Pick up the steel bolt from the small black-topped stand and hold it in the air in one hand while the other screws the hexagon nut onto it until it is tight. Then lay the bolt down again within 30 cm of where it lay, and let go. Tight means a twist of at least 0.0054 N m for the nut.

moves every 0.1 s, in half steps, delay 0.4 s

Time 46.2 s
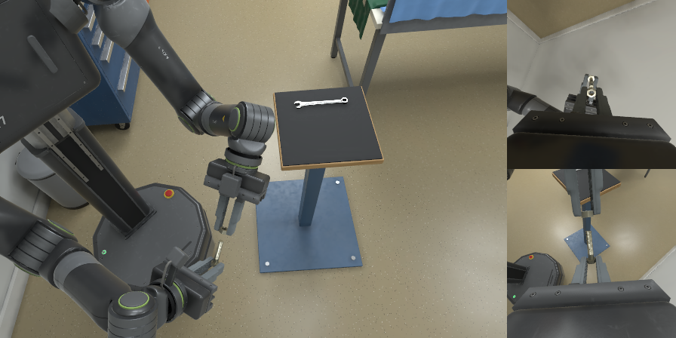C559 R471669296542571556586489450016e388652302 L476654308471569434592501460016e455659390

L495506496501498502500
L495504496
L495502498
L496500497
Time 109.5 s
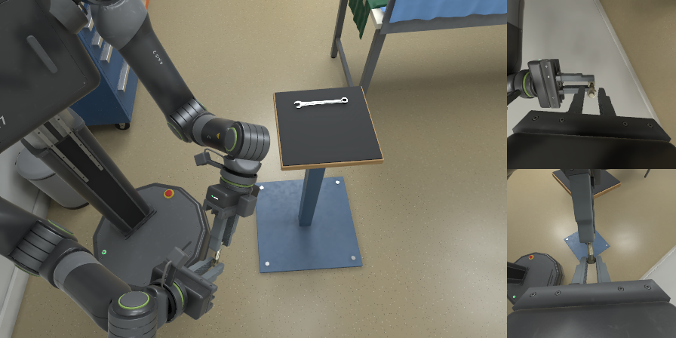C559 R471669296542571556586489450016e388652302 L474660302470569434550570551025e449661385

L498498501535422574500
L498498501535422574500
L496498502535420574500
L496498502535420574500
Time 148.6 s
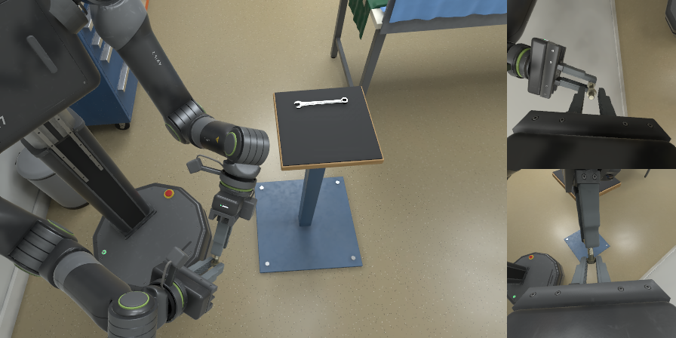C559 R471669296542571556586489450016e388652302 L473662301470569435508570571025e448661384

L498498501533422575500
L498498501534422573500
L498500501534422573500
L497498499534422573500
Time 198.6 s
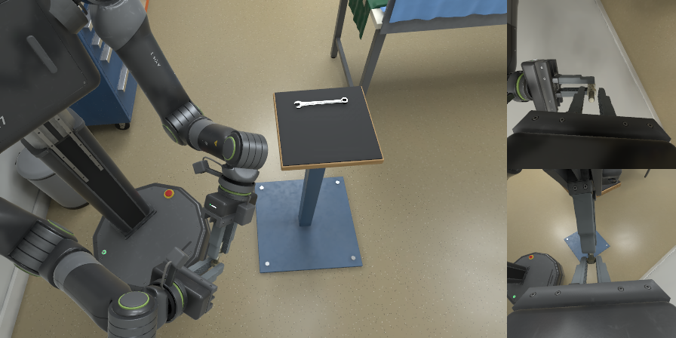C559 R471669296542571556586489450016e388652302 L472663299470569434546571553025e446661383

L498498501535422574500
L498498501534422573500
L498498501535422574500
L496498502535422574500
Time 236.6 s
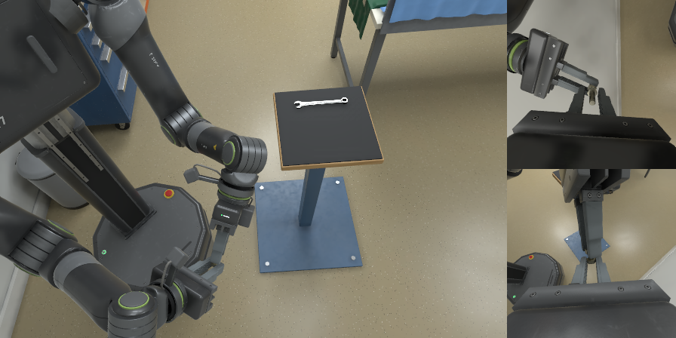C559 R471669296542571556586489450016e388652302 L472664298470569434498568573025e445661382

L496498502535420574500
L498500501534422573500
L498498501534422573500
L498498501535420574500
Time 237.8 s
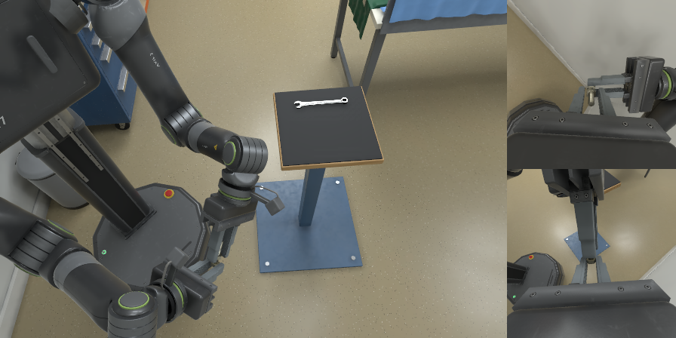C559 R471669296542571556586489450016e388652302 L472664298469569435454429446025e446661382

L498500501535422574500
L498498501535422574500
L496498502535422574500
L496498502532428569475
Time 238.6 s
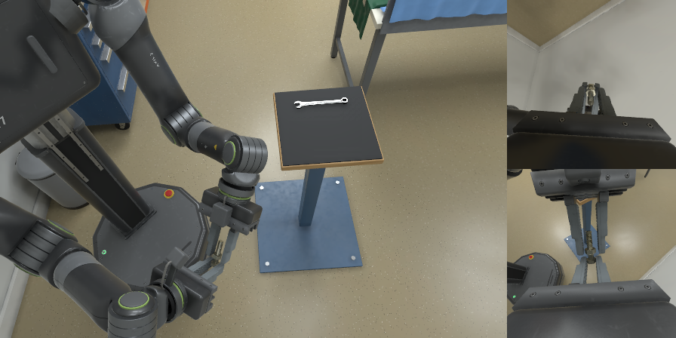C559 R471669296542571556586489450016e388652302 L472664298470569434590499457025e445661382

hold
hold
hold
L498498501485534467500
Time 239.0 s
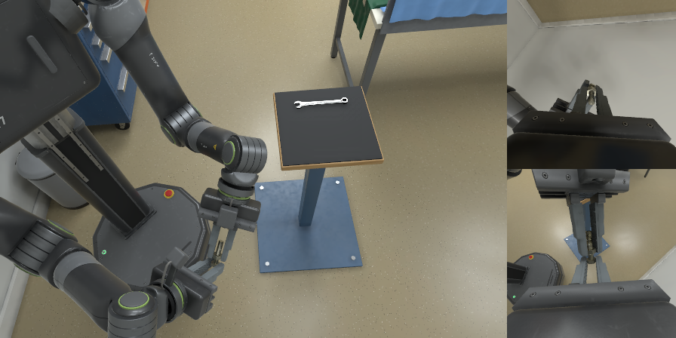C559 R471669296542571556586489450016e388652302 L472664298470569435595520477016e445661382

L498498501471568436500
L497500499465578426500
L497500499465578426500
L498498501465578426500
L498498501465578426500
L498498501465578426500
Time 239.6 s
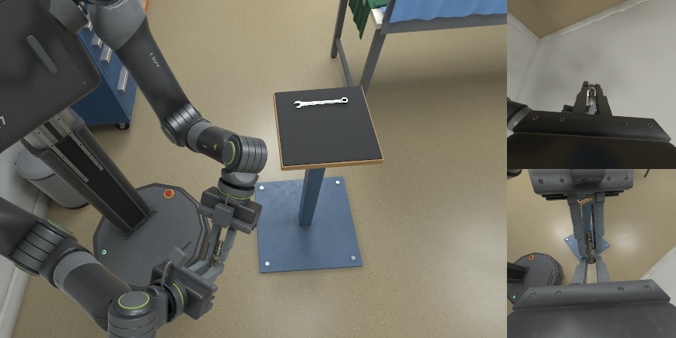C559 R471669296542571556586489449016e388652302 L472664298470569435588493452016e446661382

L497498499465578426500
L497500499465578426500
L497498499465578426500
L498498501465578426500
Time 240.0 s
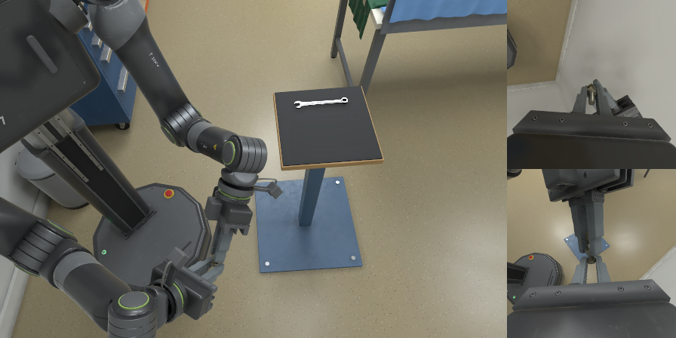C559 R471669296542571556586489449016e388652302 L472664298470569435528441424016e445661382

L498498501465578426500
L500500500465578426500
L499498498465578426500
L497498499465578426500
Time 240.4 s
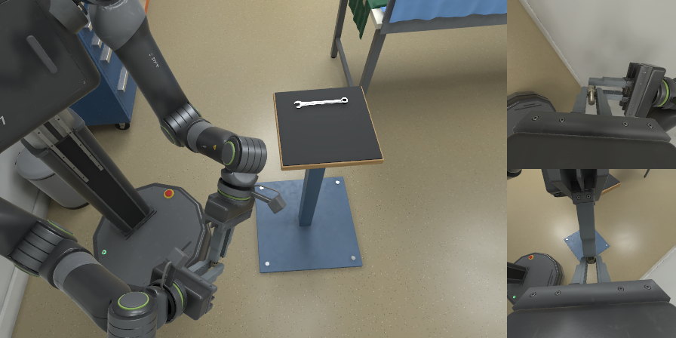C559 R471669296542571556586489449016e388652302 L472665298470569435448430450016e445661382

L497498499465578426500
L497498499465578426500
L498498501465578426500
L498498501465580426500
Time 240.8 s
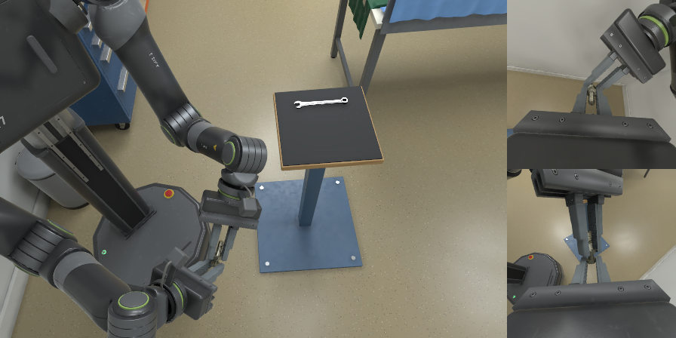C559 R471669296542571556586489449016e388652302 L472665298470569435405470511016e445661382

L497498499465580426500
L497498499465578426500
L497498499465578426500
L498498501465578426500
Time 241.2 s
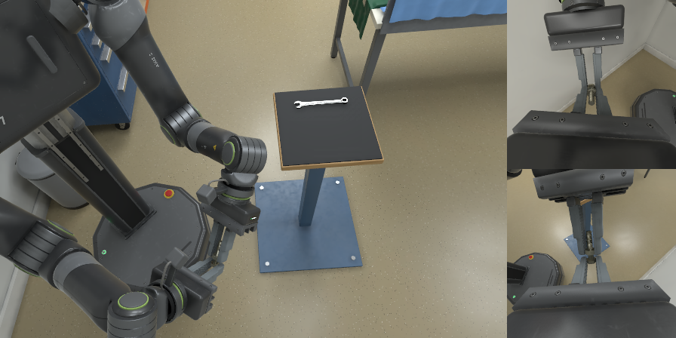C559 R471669296542571556586489450016e388652302 L472665298470569434430531564016e445661382

L498498501468572431510
L498500501479544457509
L498500501493516486500
hold
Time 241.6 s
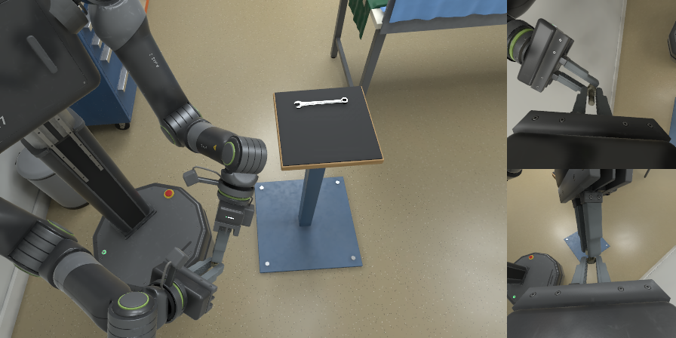C559 R471669296542571556586489450016e388652302 L472665298470569435505570572016e445661382

hold
hold
hold
hold
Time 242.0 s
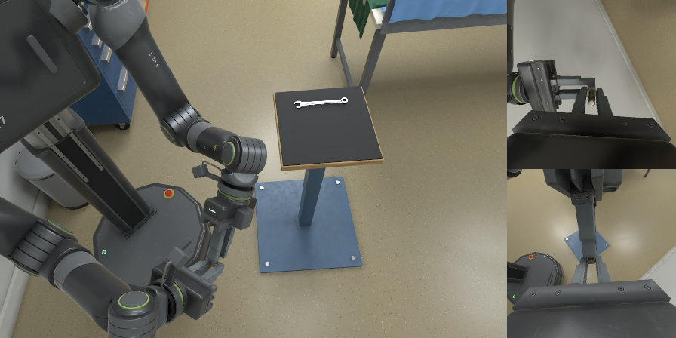C559 R471669296542572556586489450016e388652302 L472665298470569434551570550024e445661382

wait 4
L497498499513468529500
L497498499529436559500
L496498502533426571500
L498498501533424571500
L498498501533424571500
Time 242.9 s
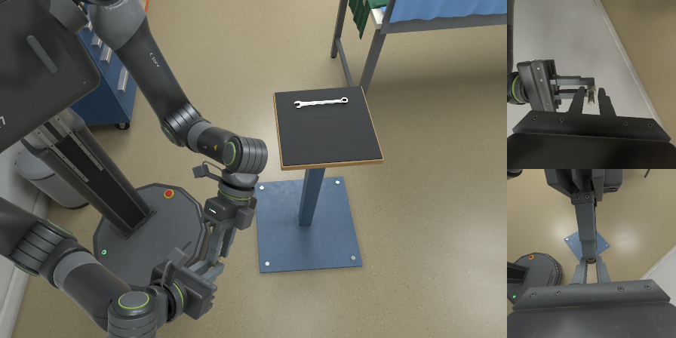C559 R471669296542571556586489450016e388652302 L472665298470569434551570550025e445661382

L498498501533424571500
L496500502533424571500
L496498502533426571500
L498498501533424571500
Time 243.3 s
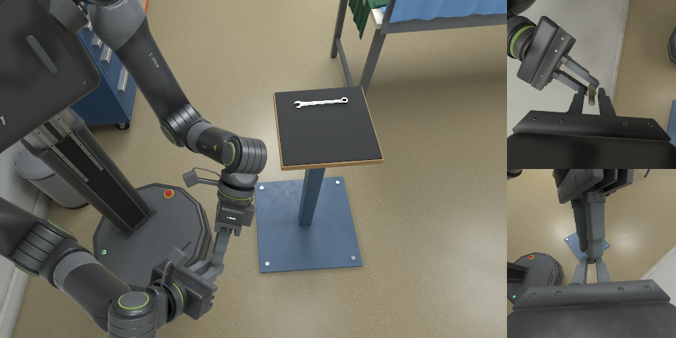C559 R471669296542571556586489450016e388652302 L472665298470569434480563575025e445661382

L498498501533424571500
L497498499533424571500
L497498499533424571500
L496500502533424571500
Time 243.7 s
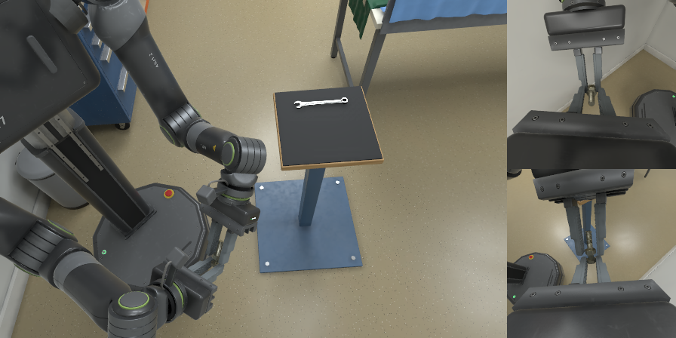C559 R471669296542571556586489450016e388652302 L472665298470569435418516554025e445661382

L496500502533426571500
L498498501533426571500
L498498501533424571500
L498498501533424571500
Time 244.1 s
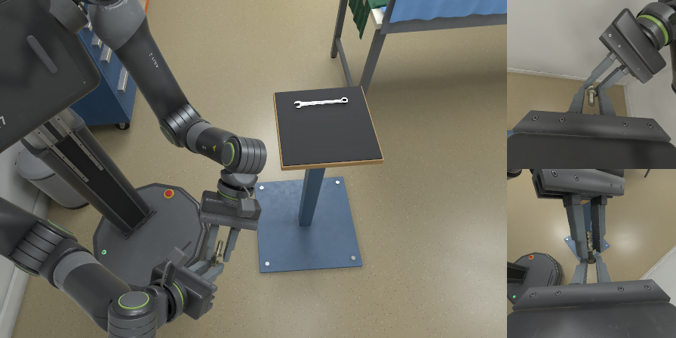C559 R471669296542571556586489450016e388652302 L472665298470569435409458497025e445661382

L498498501533424571500
L498498501533424571500
L496498500531430567475
L496498500519458540500
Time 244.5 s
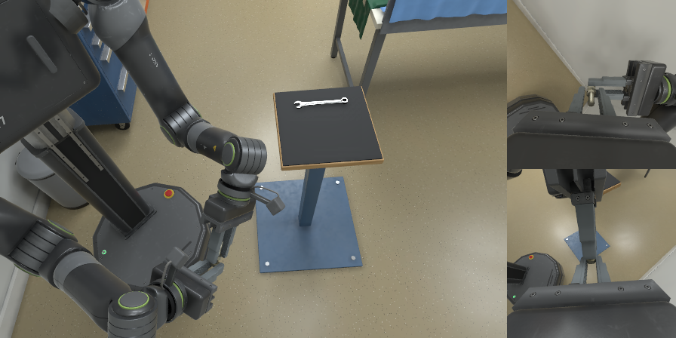C559 R471669296542571556586489450016e388652302 L472665298470569435461428442025e445661382

L498498501507486512500
L498500501501498502500
hold
hold
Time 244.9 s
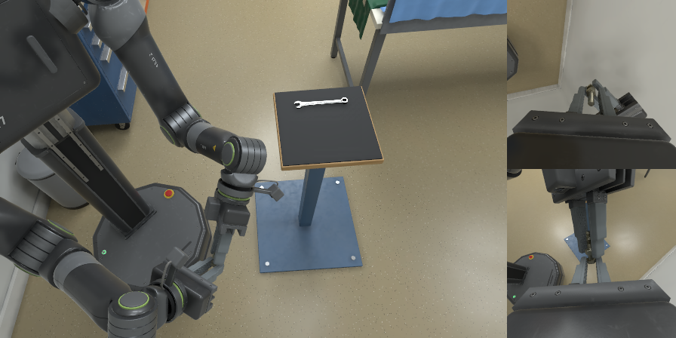C559 R471669296542571556586489450016e388652302 L472665298470569434537445425025e445661382

hold
L498498501
hold
hold
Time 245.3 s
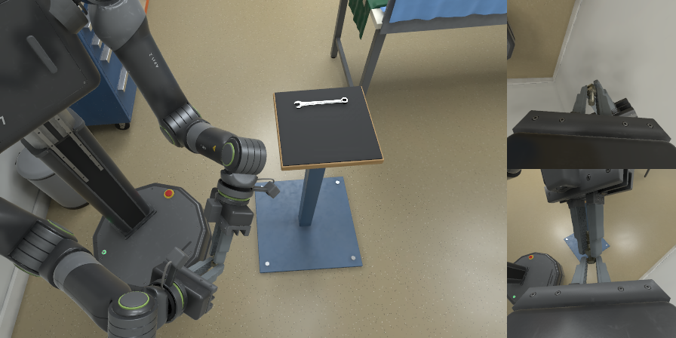C559 R471669296542571556586489450016e388652302 L472665298470569435545450426016e445661382

L498498501489526474500
L498498501477552451500
L498498501473558444500
L498498501473558444500
L497498499475560443500
L497498499475558443500
L497498499478550453500
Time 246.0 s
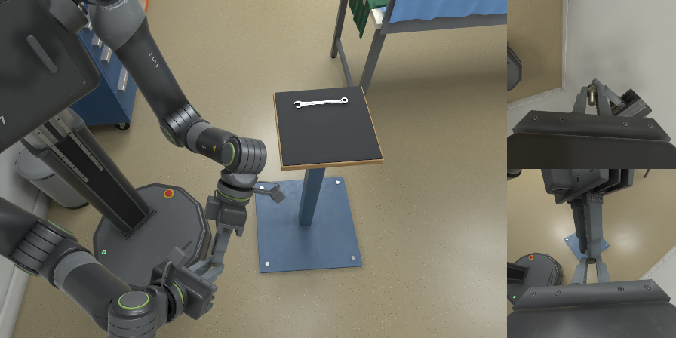C559 R471669296542571556586489449016e388652302 L472665298470569435512434425016e445661382

L498498501483538464500
L500498500486528473500
L498498501490522481500
L498498501493514486500
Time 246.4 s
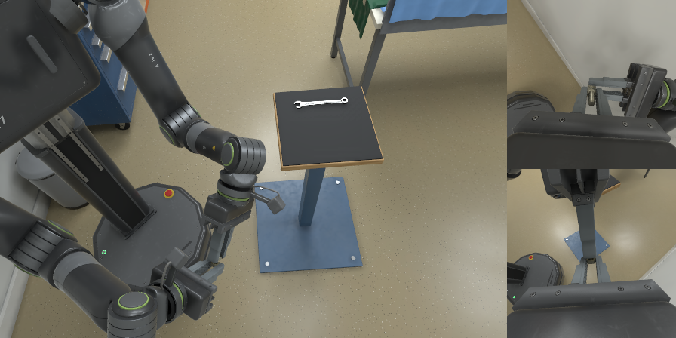C559 R471669296542571556586489450016e388652302 L471665298470570435453430447016e445661382

L497498499495510491500
L497498499497506495500
hold
hold
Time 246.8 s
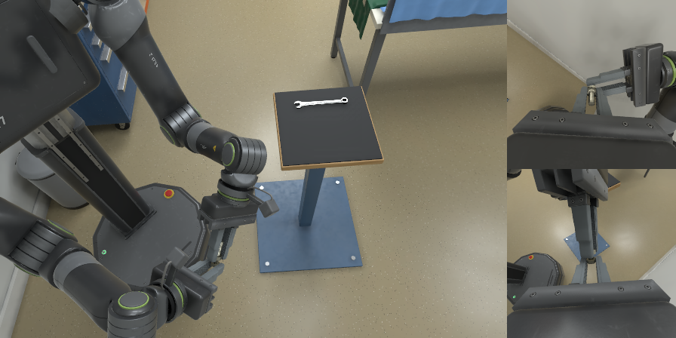C559 R471669296542571556586489449016e388652302 L472665298470569435431437465016e445661382

hold
hold
L498498501499502498522
hold
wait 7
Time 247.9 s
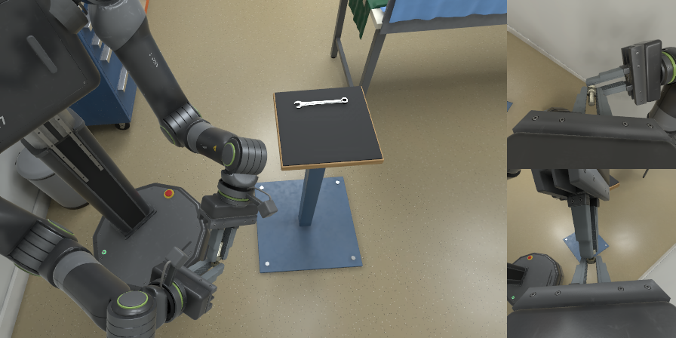C559 R471669296543571555585488449016e388652302 L472665298470569435428438468016e445661382

hold
hold
L497496504
L500490509501498502500
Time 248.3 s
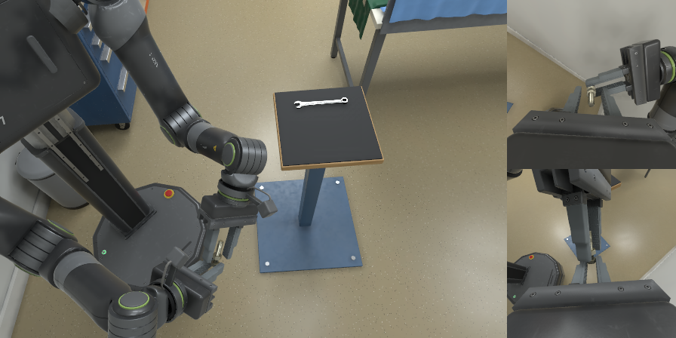C559 R471669296542571556586489450016e388652302 L472665298470569434428438469038e445661382

L504486512502494504500
L505484513507484512500
L503486514513470529500
L501488511518460543500
L501492506523454551500
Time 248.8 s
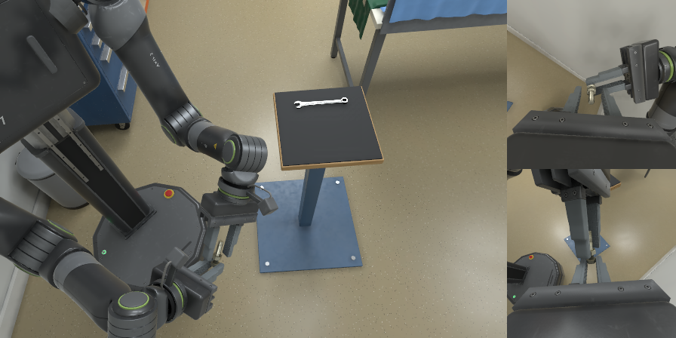C559 R471669296542571556586489450016e388652302 L472664299470569435429438467038e446661383

L500496504523458556500
L496500502517470559500
L496502500512482561500
L496502502509488565500
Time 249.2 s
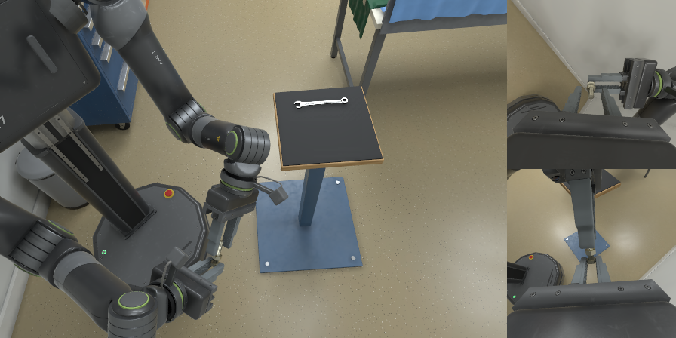C559 R471669296542571556586489450016e388652302 L473661301469569434457428445038e448661385

L498500501508490566500
L497500499507492564500
L497498499506492563500
L499498498504492559500
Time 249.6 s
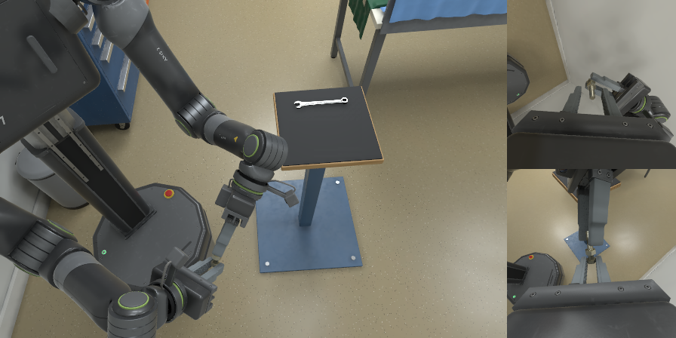C559 R471669296542571556586489450016e388652302 L473662301452559435504427431038e454659387

L499498498505494552500
L499498498504496541500
L499498498502496526462
L498498501501498511500
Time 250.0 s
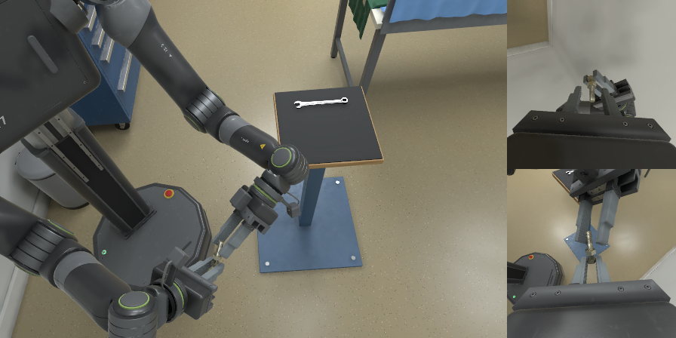C559 R471669296542571556586489450016e388652302 L473662301433533433542443430038e459657389

hold
hold
hold
hold
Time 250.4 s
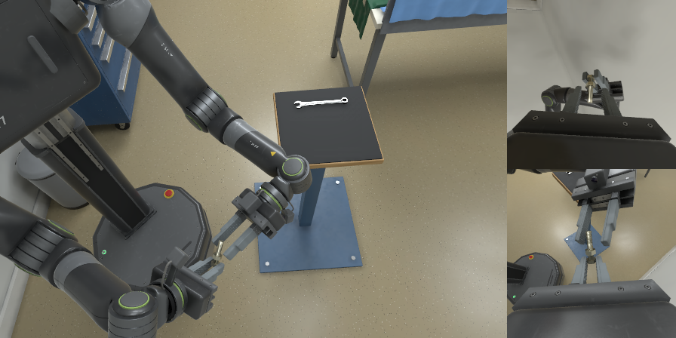C559 R471669296542571556586489450016e388652302 L474662301429515432558458430038e460657390

hold
hold
hold
hold
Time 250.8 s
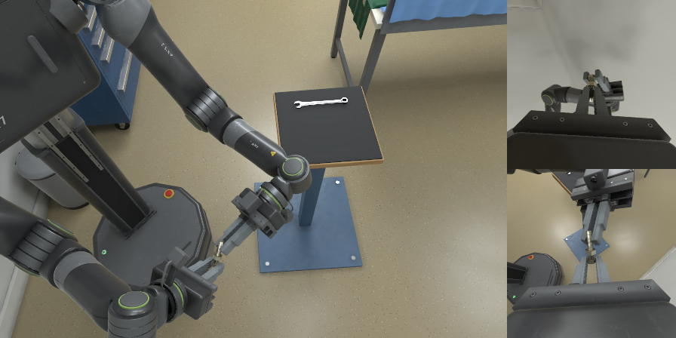C559 R471669296542571556586489450016e388652302 L474662301428515432558459430008e460657390

R496498502500500500529
hold
hold
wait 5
R496496497
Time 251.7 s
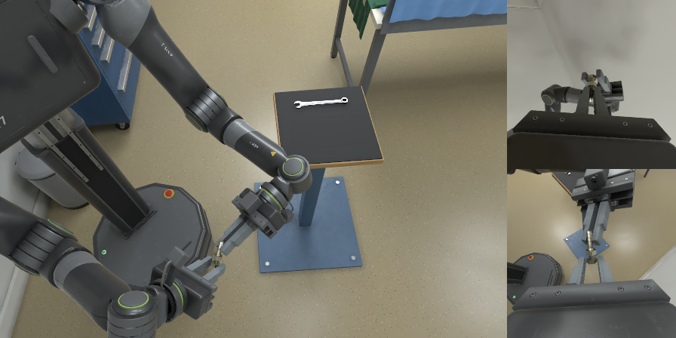C559 R471669296542571556586489449030e388652302 L474662301428515432558458430008e460657390

R493492495
R486482487
R478468475
R474456468 L499498503501500497500
R471454466 L502502508502500495500
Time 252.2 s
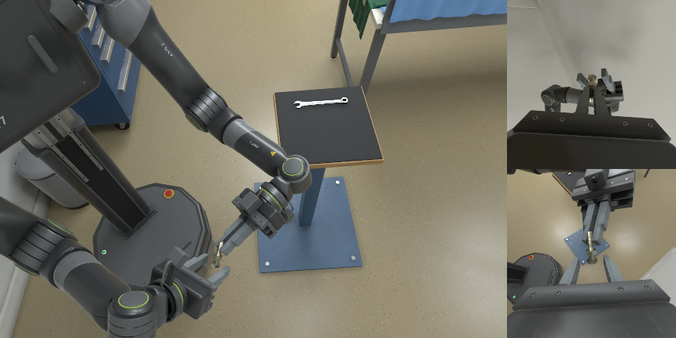C559 R471669296542571556586489449045e388652302 L474662301428515432558458430008e460657390

R473460471 L512508527503502485500
R484474482 L528516553504504469500
R492486493 L545524578507504453500
R496494500 L558532598509506443500
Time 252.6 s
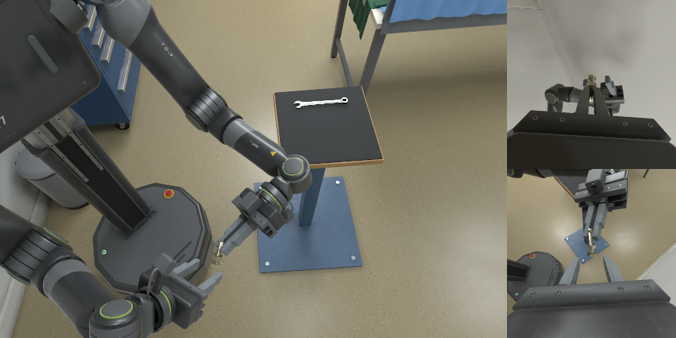C559 R467663291542572556586489449045e387652296 L474662301429516432558458430008e460657390

L564534604509506439500
L562532601510506441500
L562530601511506440500
L566530603512506437500
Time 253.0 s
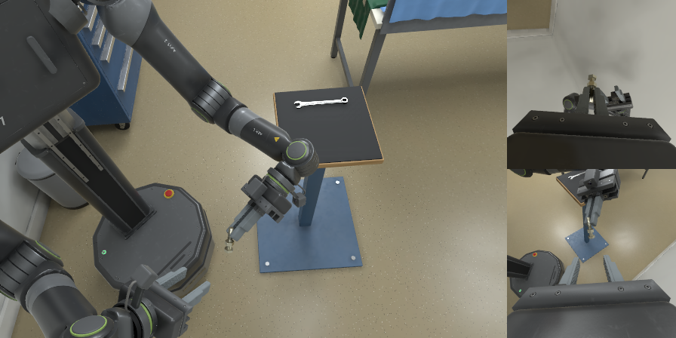C559 R464657286542571556586489449045e385650291 L480666312433534434545449427008e464656398

L569532606511506435500
L572530607509506436500
L573528609509506436500
L573526609510506434500
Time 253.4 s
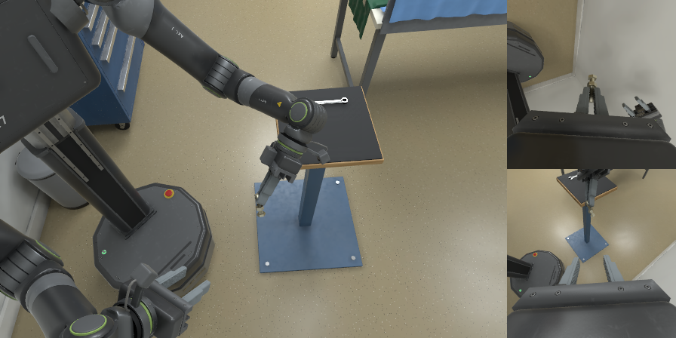C559 R464656286542571556586489449045e385650290 L495673335454566441515441421008e469653417

L571522605511506435500
L566520599509504439500
L568518600509504439500
L571518605509504436500
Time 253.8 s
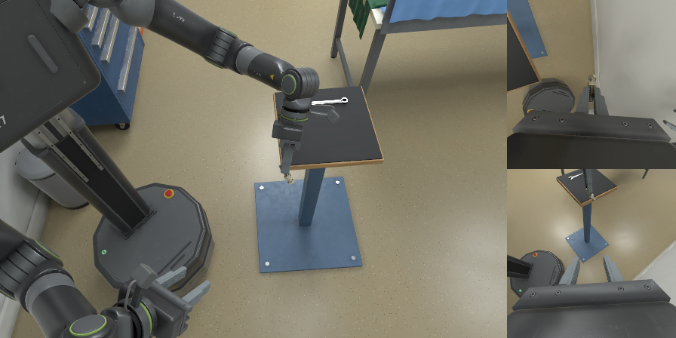C559 R464656286542571556586489450045e385650290 L512680359490585449483448416008e468648440

L569520601510504438500
L563524594510504441500
L548532574507504453500
L530544548503502471500
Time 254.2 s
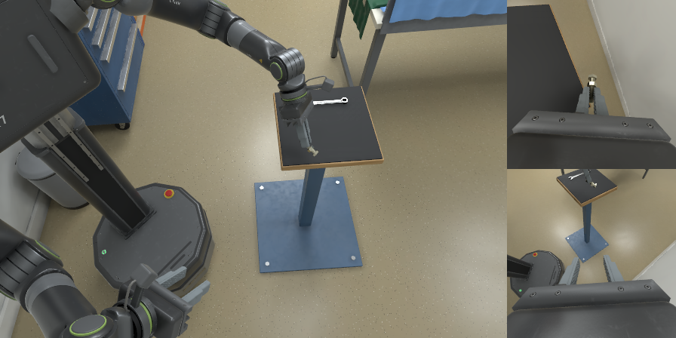C559 R464656286542571556586489449045e385650290 L528685382529584455458469415008e461639460

L515546524502498486500
L504540507501498493500
L498526501
L496510500
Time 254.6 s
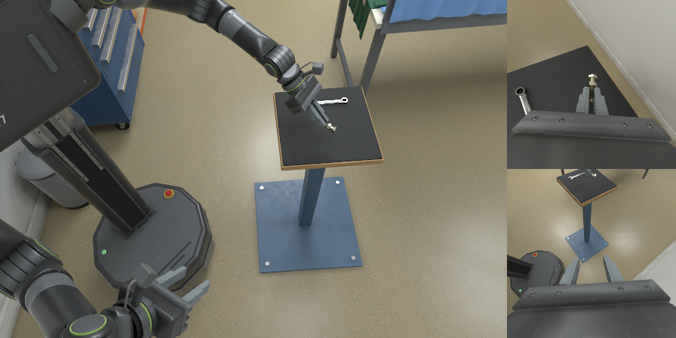C559 R464656286542571556586489450045e385650290 L542691402560568459447496416008e453636470

hold
hold
hold
hold
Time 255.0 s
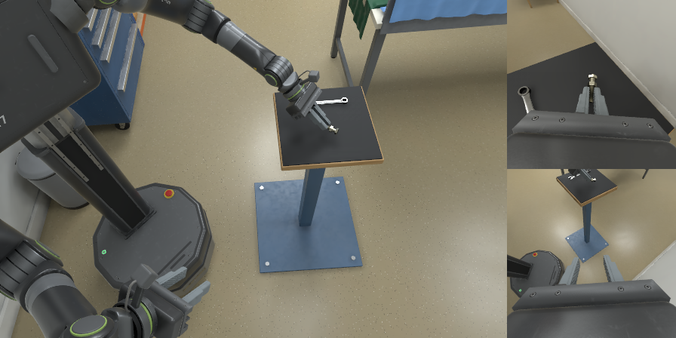C559 R464657286542571556586489449045e385650290 L544700405565564459446501416008e450642466

hold
L496496497
hold
L497496499
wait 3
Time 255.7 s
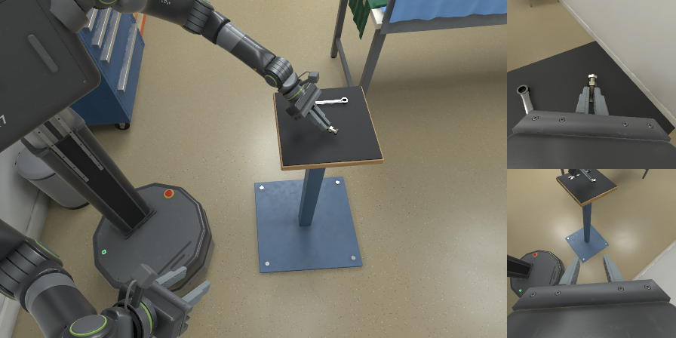C559 R464657286542571556586489449045e385650290 L544700405565564459447501415008e450642466

L497502499
L497506499
L496510500
L496510500
L497508499500500500528
hold
